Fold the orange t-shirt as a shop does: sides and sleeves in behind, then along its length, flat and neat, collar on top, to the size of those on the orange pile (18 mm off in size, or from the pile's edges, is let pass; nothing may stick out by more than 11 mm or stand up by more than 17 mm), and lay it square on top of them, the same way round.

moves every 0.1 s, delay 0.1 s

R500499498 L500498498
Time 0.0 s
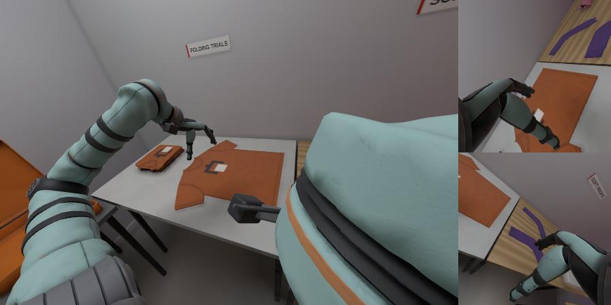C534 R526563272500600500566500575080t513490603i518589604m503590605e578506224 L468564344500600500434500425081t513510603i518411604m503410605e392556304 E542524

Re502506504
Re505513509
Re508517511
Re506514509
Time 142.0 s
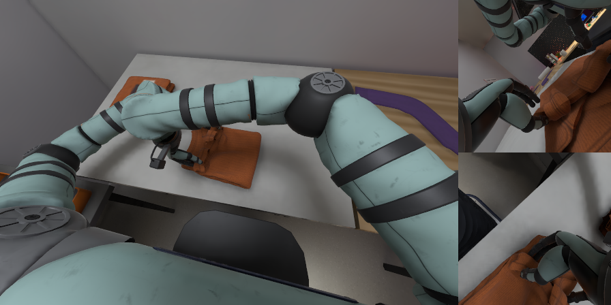C565 R470606285565575487428566521034t513515604i519562606m503563606e530546282 L482606317557581489422558522035t513484604i518437605m504436606e390582277 E512552

R497496500501500502500i499505500 L496495500500500502500i500497500m500497499
R496496499501500503500i500502500 L495496500i500501500m500498500
R495495500501500505500e501497500 L495496500501500502500
R494496501501500506500e502495500 L494496500501500504500i500501500
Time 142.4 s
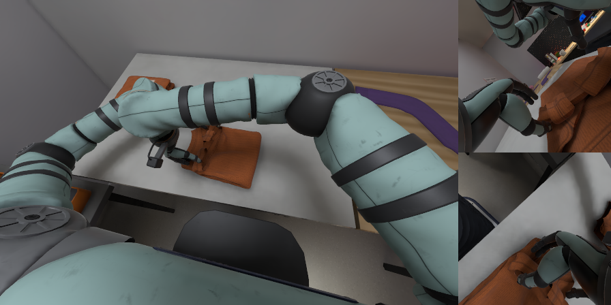C565 R467605286562578488425563522046t513509604i517569605m503569605e531546282 L480605317556582490421557522047t513491604i518431605m503431605e389580277 E512552

R493496501502500507500e502496501 L493496501501500505500
R492496502502500508500e503498502 L492496502501500505500
R491495503502500509500e503499502 L490495502501500506500
R489495502502500510500e504497501 L489495502502500508500
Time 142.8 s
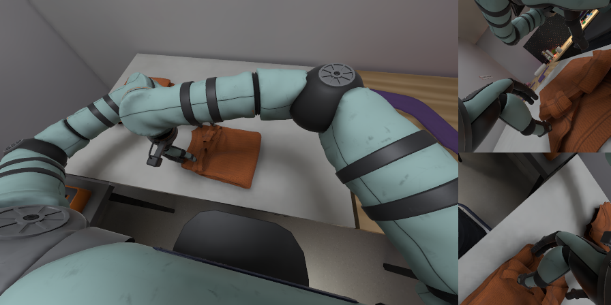C565 R463604287553584490419554523046t513509605i518569605m503569605e532544282 L476604319550586491417550523047t513491604i518431605m503431605e387577277 E512552

R488495502502500511500e504494501 L488494502502500509500
R488494502502500511500e504494501 L487494502502500510500
R488493503502500511500e505499502 L487494503502500511500
R487492503502500512500 L487491503502500511500
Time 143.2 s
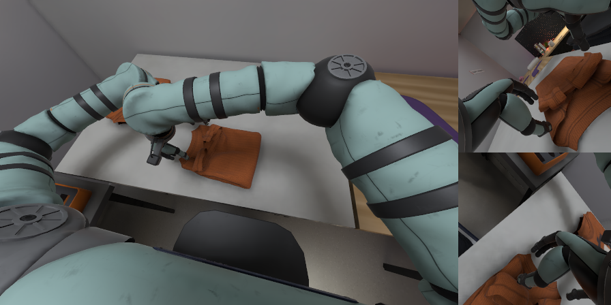C565 R457602289539592493411539524046t513509605i518569605m503569605e534542283 L470603320537593494410537524047t513491604i518432605m503431605e385570278 E512552

R488491503502500512500 L487490503502500511500
R489488503503500511500 L488488503502500511500
R489487502502500511500 L490487502502500511500
R491487501502500510500 L491487501502500511500
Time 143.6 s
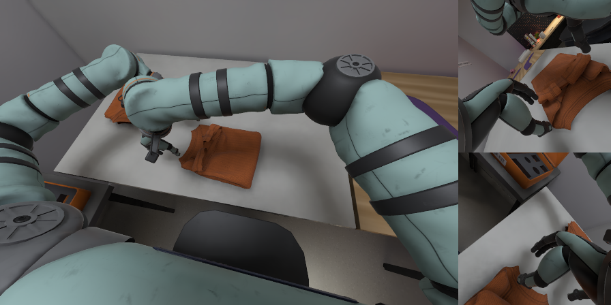C565 R451598291522597496406523525046t513509605i518569605m503569605e536542284 L463598322521598497405521525047t513491604i518432605m503431605e383561279 E512552

R493487501502500509500 L493486501502500510500
R496488500501500508500 L496488500501501507500
R498491500501500506500 L497490500501500505500
R499494499
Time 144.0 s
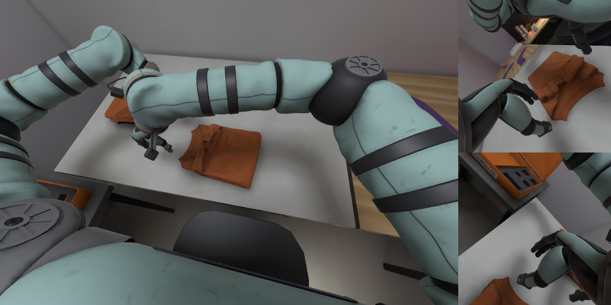C565 R447593292510599498404510526046t513509605i518569605m503569605e539543285 L460594323508600499404508526047t513491604i518432605m503431605e383554281 E512552

L500497499
hold
hold
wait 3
L502498498
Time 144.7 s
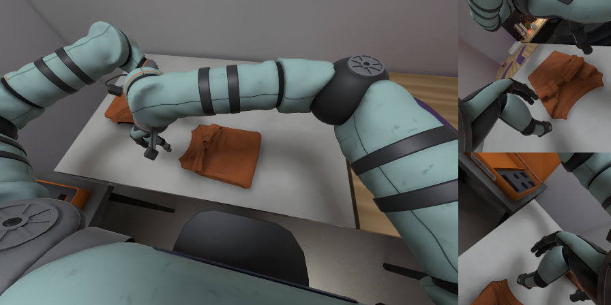C565 R447593291508600498404509526046t513509605i518569605m503569605e540543285 L460593323507600499403507525047t513491604i518432605m503431605e383553281 E512552

R502499499
hold
R501498499
hold
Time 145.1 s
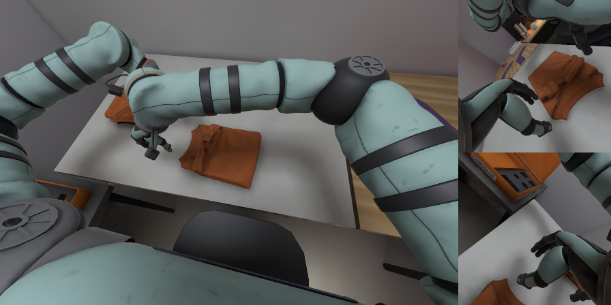C565 R447593292508600498404509526046t513509605i518569605m503569605e540544285 L460593323507600499403507525047t513491604i518432605m503431605e383553281 E512552

R501498498t500495500i500506500m500505500 Lt500505500i500494500m500494500
R503499498501500502500t500489500i500511500m500511500 L502498498500501502500t500511500i500489500m500489500
R506499499501500503500t500489500i500511500m500511500 L505498496501501503500i500489500m500489500
R509498499501500504500 L507498495501500504500t500507500
R511498498501500505500 L508498494501499505500
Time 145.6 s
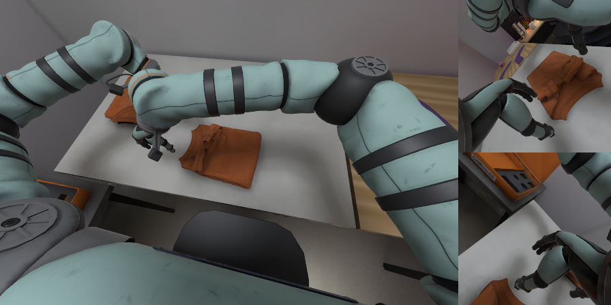C565 R448593292506600499404506526064t513501605i518578605m503578606e542544285 L461593322505600500404505526064t513499604i518422605m503422605e384553282 E512552

R513499498501500506500 L510499493501500506500
R514499498501500507500 L512499493501500507500
R515499498501500508500 L513498493502500507500
R516499497501500507500 L513498492502500507500
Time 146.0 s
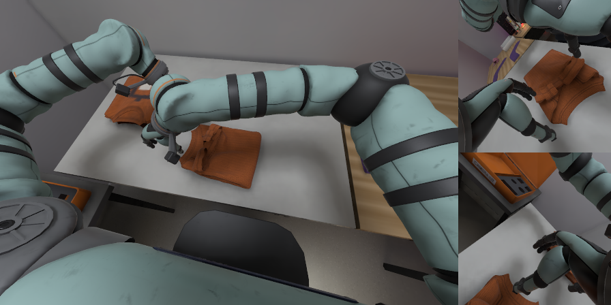C565 R453593291497600501403497526070t513498605i518581605m503580605e551547286 L464593320495600501403495526070t513502604i518420605m503419605e387552285 E512552

R516499496501500507500 L513499492501500507500
R515499496502500507500 L513499492501500507500
R516500496502500507500 L514499492502500507500
R516500496501500507500 L515499492502500507500
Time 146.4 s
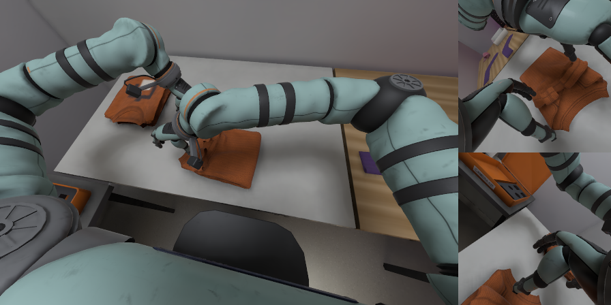C565 R459593290485599503405485526070t513498605i518581605m503581605e562553286 L469593317485599503405484525070t513502604i518420605m503419605e391551290 E512552

R517500497501500507500 L515499492501500508500
R518501496501500508500 L516500492501500507500
R519502495501500508500 L519501491502500507500
R520504494502500507500 L520503490502500507500
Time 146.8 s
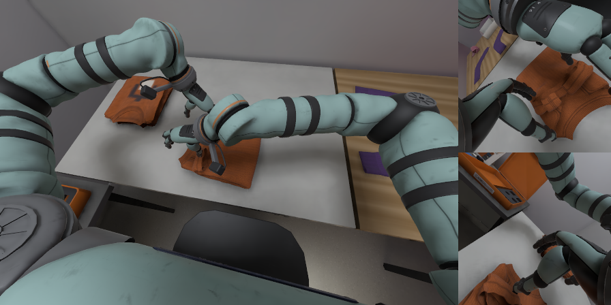C565 R466593289474596505407473525070t513498605i518581605m503581605e573561283 L475594314473596505407473525070t513502604i518420605m503419605e398550296 E512552

R521506494502500507500 L520506490501500507500
R518508495501500507500 L517508492501500506500
R512510497501499506500 L511510495501500505500
R506512498501499504500 L505511497501500504500
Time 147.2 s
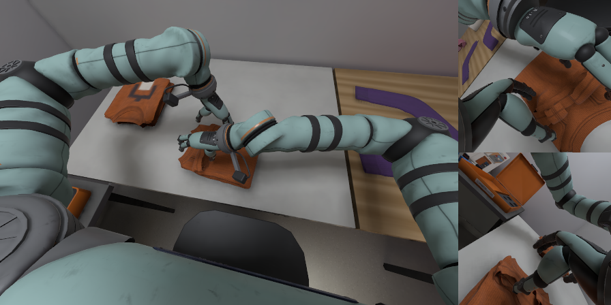C565 R474596287463593507411463525070t513498605i518581605m503581605e584570277 L483597311463593507410463524070t513502604i518420605m503419605e408550302 E512552

R501513498 L501512498
R499512499 L499511499
R499509499 L498509500
R499505499 L499505499
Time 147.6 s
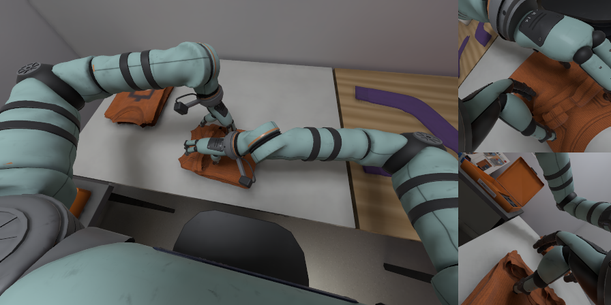C565 R475602287460591508412459524070t513498605i518581605m503581605e586576274 L484602310460591508412459524070t513502604i518420605m503419605e410553303 E512552

hold
hold
R501499498 L500499499
hold
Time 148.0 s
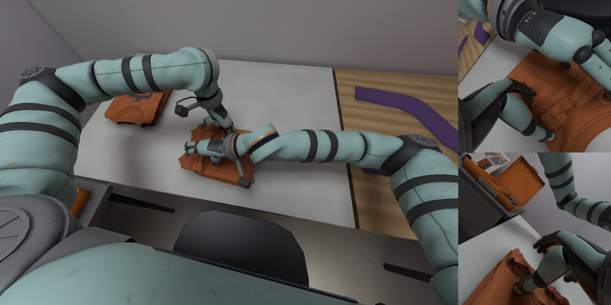C565 R475604287460591508412459524070t513498605i518581605m503581605e586577273 L484604310460591508412459524070t513502604i518420605m503419605e410554303 E512552

R499499499 L500499499
R498500500 L499500500
R497501500 L496502500
R495502500 L494503500
